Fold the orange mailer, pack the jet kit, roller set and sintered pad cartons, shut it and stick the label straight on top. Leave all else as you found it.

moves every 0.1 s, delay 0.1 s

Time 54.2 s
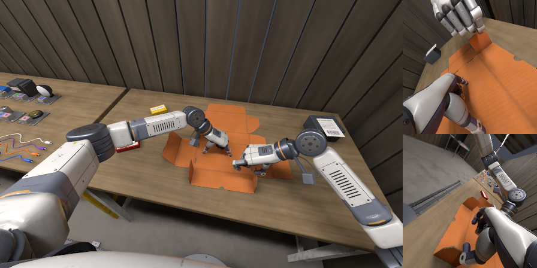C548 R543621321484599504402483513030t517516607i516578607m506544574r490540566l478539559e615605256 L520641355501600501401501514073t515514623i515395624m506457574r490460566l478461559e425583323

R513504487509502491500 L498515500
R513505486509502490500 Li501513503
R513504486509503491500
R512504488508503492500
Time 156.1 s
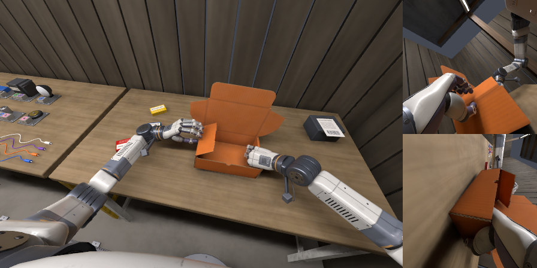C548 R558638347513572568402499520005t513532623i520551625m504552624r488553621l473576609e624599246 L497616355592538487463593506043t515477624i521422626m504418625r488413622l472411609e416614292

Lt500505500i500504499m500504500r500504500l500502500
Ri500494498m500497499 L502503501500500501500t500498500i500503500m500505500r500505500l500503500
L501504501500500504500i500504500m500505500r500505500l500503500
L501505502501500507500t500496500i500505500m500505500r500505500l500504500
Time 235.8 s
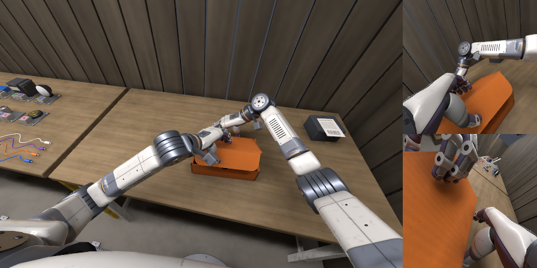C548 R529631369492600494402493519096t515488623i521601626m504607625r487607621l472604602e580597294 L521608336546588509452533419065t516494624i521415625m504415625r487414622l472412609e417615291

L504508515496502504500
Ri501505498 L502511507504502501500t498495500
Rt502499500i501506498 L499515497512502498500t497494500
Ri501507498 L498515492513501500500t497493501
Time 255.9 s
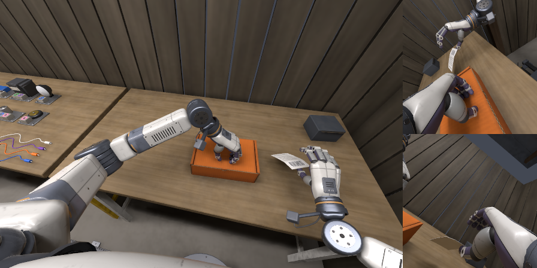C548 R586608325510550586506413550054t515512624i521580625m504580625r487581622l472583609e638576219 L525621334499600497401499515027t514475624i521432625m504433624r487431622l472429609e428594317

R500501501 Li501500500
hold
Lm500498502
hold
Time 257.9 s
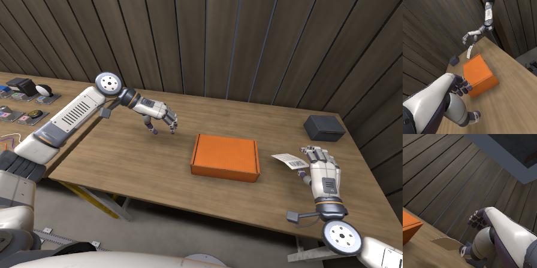C548 R586608325510550586506413550054t514512624i521580625m504580625r487581622l472583609e638576218 L466602353518598499402518506052t515486624i521419625m504420625r487419622l472417610e387582297

hold
L500500500
hold
hold
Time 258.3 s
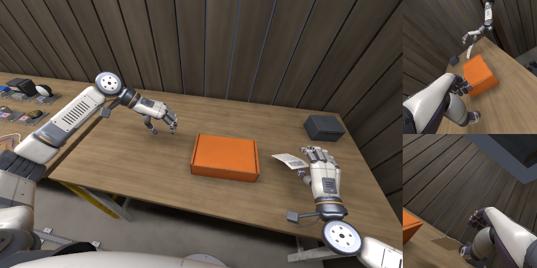C548 R586608324510550586506413550054t515512624i521580625m504580625r487581622l472583609e637576218 L466603353517598498402517507052t515486624i521419625m504420625r487419622l472417610e387582298

L500500500
hold
hold
hold
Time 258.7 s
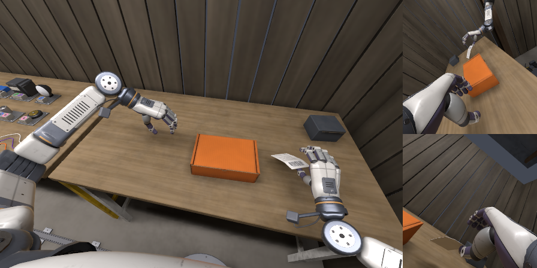C548 R586608324510550586506413550054t515512624i521580625m504580625r487581622l472583609e637576218 L466603353517598498402517507052t515486624i521419625m504420625r487419622l472417610e387582298

R500498502i500495500m500495500r500495500l500495500
R501495504
R501494505i500495500m500495500r500495500l500495500
R501494505i500495500m500495500r500495500l500495500
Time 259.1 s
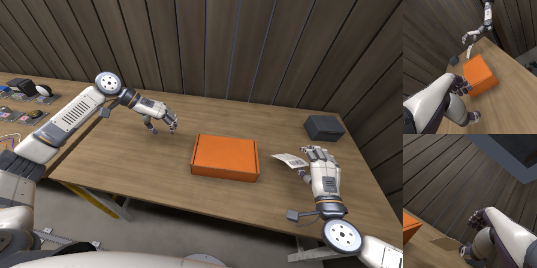C548 R586607326510550586506413550050t515512624i521576625m504576625r487576622l472578609e638576219 L466603353517598498402517507052t515486624i521419625m504420625r487419622l472417610e387582298

R500494504i500495500m500495500r500495500l500495500
R500494504i500495500m500495500r500495500l500495500
R501494505i500495500m500495500r500495500l500495500
R501494505i500495500m500495500r500495500l500495500
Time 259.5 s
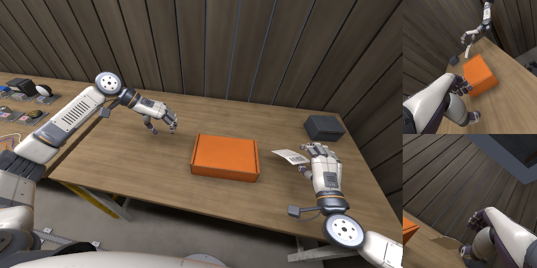C548 R586604327510550586506413550044t515512624i521571625m504571625r488571622l472573609e638576219 L466603353517598498402517507052t515486624i521419625m504420625r487419622l472417610e387582298

R501495505i500495500m500495500r500495500l500495500
R500495504i500494500m500495500r500495500l500495500
R500494504i500494500m500495500r500495500l500495500
R501494505i500494500m500495500r500495500l501495500
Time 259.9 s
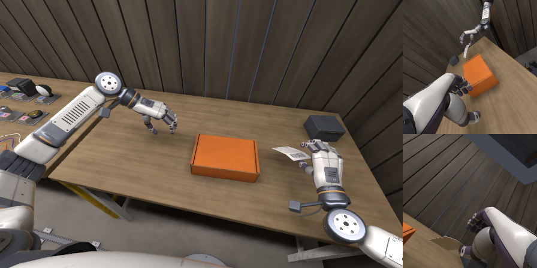C548 R587602330510550586506413550037t515512624i521563626m504564625r488564622l472566609e638575220 L466603353517598498402517506052t515486624i521419625m504420625r487419622l472417610e387582298

R501494505i500494500m500495500r500495500l501495500
R501494505i500494500m500495500r500495500l500495500
R500494504i500494500m500495500r500495500l500495500
R500494504i500494500m500495500r500495500l500495500
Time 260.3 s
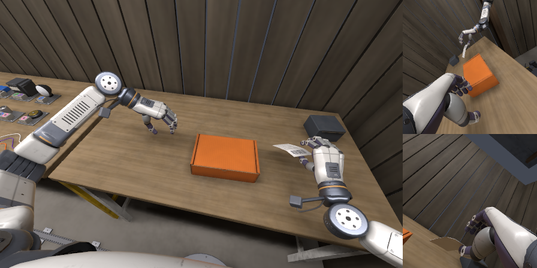C548 R587599332510550586506413550031t516512624i521556626m504558625r488558622l472560609e638575221 L466603353517598498402517506052t515486624i521419625m504420625r487419622l472417610e387582297

R501495505i500495500m500495500r500495500l500495500
R501495505m500495500r500495500l500495500
R501495504t500510499i500497498m500500499r500494500l500494500
R501494504t500515499i500496498m500500499r500495500
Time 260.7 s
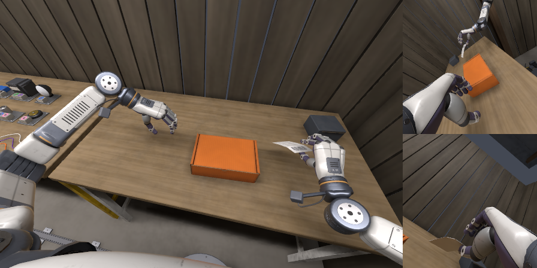C548 R587597334510550586506413550025t516512624i521551626m504552625r487552622l472554609e638575222 L466603353517598498402517507052t515486624i521419625m504420625r487419622l472417610e387582297

R501494505t500517498i500495498m500500499
R500494505
Rt500509498i499494498m500495499r500499500l500498500
Rt500506499r500499500
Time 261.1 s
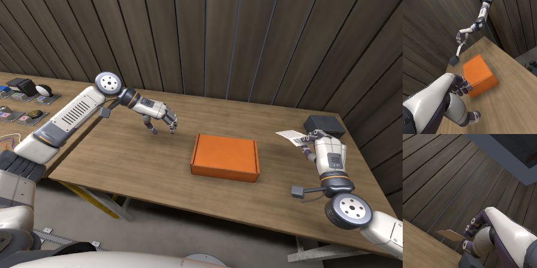C548 R588594336510550586506413550005t516529623i521545624m504552624r487548622l472550609e638575223 L466603353517598498402517507052t515486624i521419625m504420625r487419622l472417610e387582297

Rt500506500i499496499m500495500
Ri500497499m501496500
R501500500t501505500
Rt501507498m500496499
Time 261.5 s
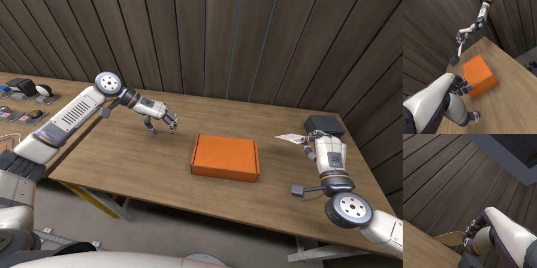C548 R588594336510550586506413550000t515532623i520544623m504547624r487547622l472549609e638575223 L466603353517598498402517507052t515486624i521419625m504420625r487419622l472417610e387582298

R491500501500502499500t501508498
R475500503500505498500
R464499505500506497500i499496498
R461500505499507496500m501499500
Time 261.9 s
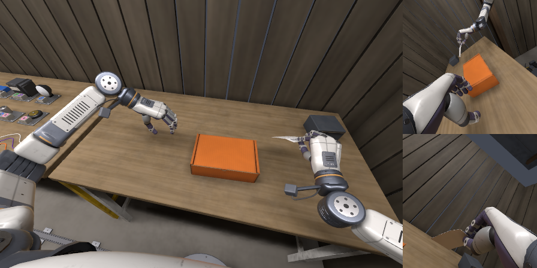C548 R581594337515550585506413549000t516533623i521544623m504545624r487547622l472549609e633588229 L466602353517598498402517507052t515486624i521419625m504420625r487419622l472417610e387582298

R461500504499508496500
R461501503499507496500
R462502503500507496500t501508498m500498499
R461503502500508496500
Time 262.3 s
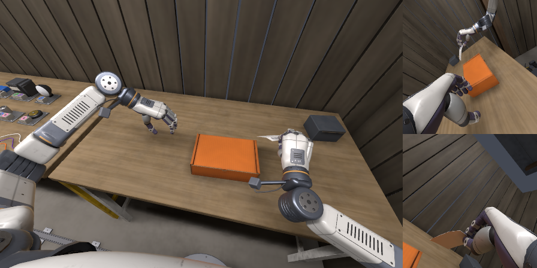C548 R565594338527550583506414550000t515532623i520543623m504546625r487547622l472549609e617608241 L466603353517598498402517507052t515486624i521419625m504420625r487419622l472417610e387582298

R461503500499508496500
R461504499499507496500e455525524
R462505498500507496500t501509498i500498500
R462505498500507496500
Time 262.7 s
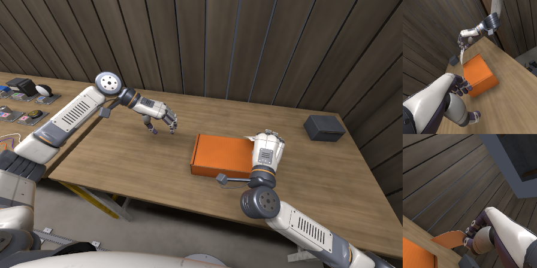C548 R548596338539548578507413550000t515532623i520543623m504546625r487547622l472549609e596620252 L466603353517598498402517507052t515486624i521419625m504420625r487419622l472417610e387582298

R462507498499507496500
R462509498499506497500t500507498i500495498
R464512498500504498500
R468517499500502499500e471505505
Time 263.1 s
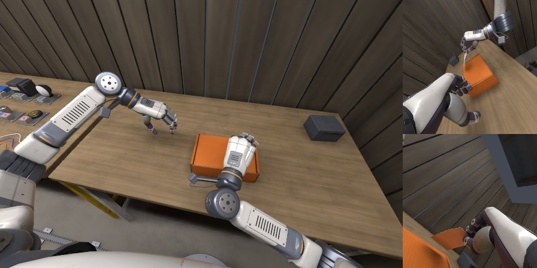C548 R532599337550546573508413550000t516534623i521546624m504546625r487547622l472549609e577626256 L466603353517598498402517507052t515486624i521419625m504420625r487419622l472417610e387582297

R477516499
R490508499
R498502500
hold
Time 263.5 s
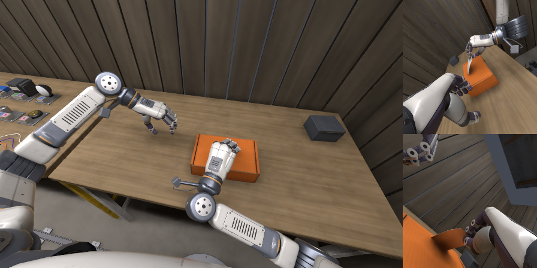C548 R524604336551546573507413549000t516534623i521545624m504546625r487547622l472549609e572627257 L466603353517598498402517507052t515486624i521419625m504420625r487419622l472417610e387582297

hold
hold
hold
R500499499
hold
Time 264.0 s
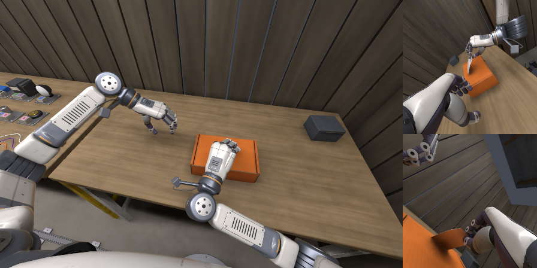C548 R524604336550546573508413550000t516534623i521545624m504546625r487547622l472549609e572627257 L466603353517598498402517506052t515486624i521419625m504420625r487419622l472417610e387582297

hold
hold
R501496503 L507502501501500501500t500488500i500512500m500512500r500512500l500510500
R501493506500499500500 L515504501501501502500
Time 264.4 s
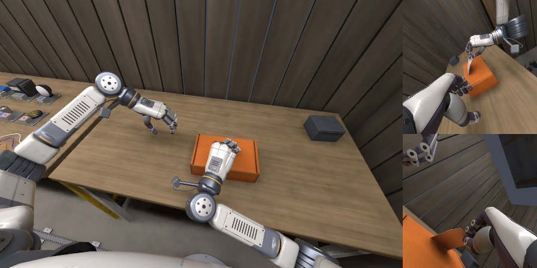C548 R524604336550546573507413550000t516534623i521545624m504546625r487547622l472549609e572627257 L466603353517599499402517506051t515486624i521420625m504420625r487419622l472417610e387582298

R501495509 L519504502501502503500t500497500i500502500m500501500r500506500l500506499
R502500511500499500500 L519505502501501504500t501486497i499507499m500503499r500504500l500504499
R501505508500498500500 L518505501501501503500t500497499i500503499l500503500
R500509503 L518505501501501503500t501486497i500511498m500508499
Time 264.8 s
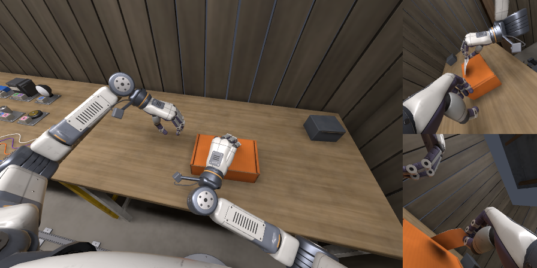C548 R525603340549546574506413550000t516534623i521545624m504546625r487547622l472549609e572626259 L475605354512599500401512509025t516471623i521432625m504430625r487430622l472428609e393584303

R500511497 L517504501501501503500t499504501i500500501m500502500e511499511
R500511493 L518504501501502503500t500495499i500502500m500501500
R499511492 L518505502501502503500t499507502i500496501m500499501
R499512492 L518505501501501503500
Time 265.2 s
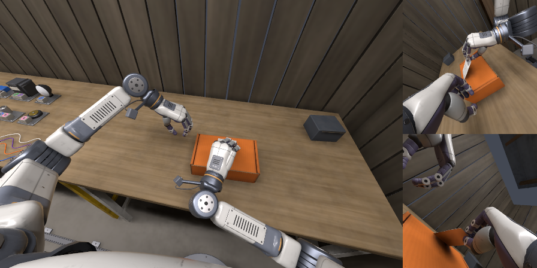C548 R524607338549546574506413550000t516534623i521545624m504546625r487547622l472549609e573627256 L483607355507600501401507512021t516469623i521434625m504432625r487431622l472429609e399584308

R499512493t501508498 L518505501501501503500
R499512493 L518504501501501503500
R499512494e503500496 L518505501501501503500
R499513495e503500497 L518505501501502503500
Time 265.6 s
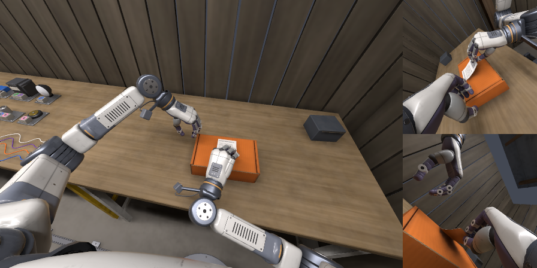C548 R524612336549546574506413550000t516534624i521545624m504546625r487547622l472549609e574628253 L490609355503600502401503513028t515475624i521432625m504432626r487431622l472429609e404585311

R499513496 L518504501501502503500
R499513495 L516504501501501503500
R500508497 L510503501
hold
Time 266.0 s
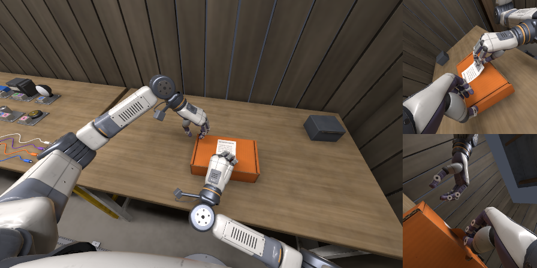C548 R523618334548546574506413550000t516534624i521545624m504546625r487547622l472549609e574628251 L497611356498600503401498515028t515475624i521432625m504432626r487431622l472429609e411586315

hold
hold
L516501497
L532502494499500500500
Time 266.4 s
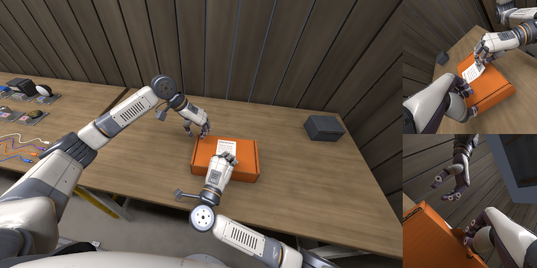C548 R524618334549546574506413550000t516534624i521545624m504546625r487547622l472549609e575628251 L499611355499600503401498515028t515475624i521432625m504432626r487431622l472429609e413586316

L540502492
L539502492499500501500
L537503493
L536506493499500500500
